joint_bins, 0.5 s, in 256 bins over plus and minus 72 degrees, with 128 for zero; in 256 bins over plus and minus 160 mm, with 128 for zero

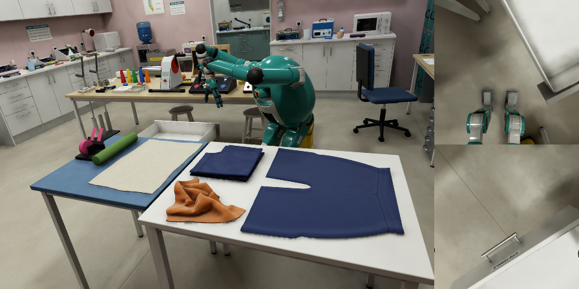R joints -12 112 67 116 -62 101 135, 371 -344 1006, 1 0 -100, 0 100 0, 126, tips 0 -75 146, 12 74 147, -12 74 147. L joints 127 34 -68 79 -81 101 -15, 515 -35 961, 1 0 -100, 0 -100 0, 126, tips 0 75 145, 12 -74 147, -12 -74 147. Torso joints 362. Base. Camera 1437 1446 1476, -48 -77 -41, -82 56 -10

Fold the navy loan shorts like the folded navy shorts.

155 137 83 126 133 116 121 255 128 128 128 128 128 128 128 128 128 119 124 127 122 127 126 123 255 128 128 128 128 128 128 128 128 128 166 128 128 128
